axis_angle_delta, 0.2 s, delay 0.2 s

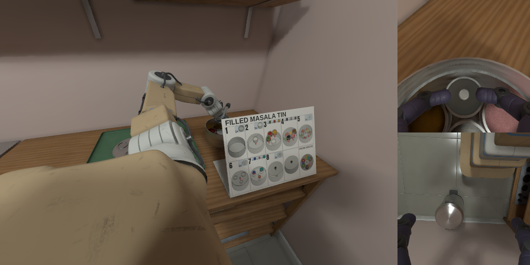R 274 -211 125, 0 0 -100, 0 100 0, 126, tips 0 -74 146, 0 74 147. L 398 707 60, 56 36 -74, 53 -85 -1, 29, tips 0 23 131, 0 -23 131. Base. Head 75 35. Camera 46 87 501, 22 78 -58, 96 -27 0

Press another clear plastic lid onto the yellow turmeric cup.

right position: 0.0 -0.1 0.0; rotation: 0.90 -0.44 0.01 0.1
left position: -3.5 1.1 6.5; rotation: -0.23 0.27 0.93 4.7; gripper: 2.3; thumb: 0.0 -0.2 -0.1; index: 0.0 0.3 0.0
head: -0.2 0.1
